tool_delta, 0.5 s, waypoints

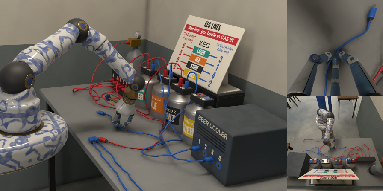R -75 698 1563, -29 91 29, 68 -2 74, 0, tips 0 -10 148, 4 4 147, -7 5 146. Base. Camera 1478, 2 33 94, 100 -6 0

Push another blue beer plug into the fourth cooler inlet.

R502490502503500497499t500507497i494495496m504496498 B500500500
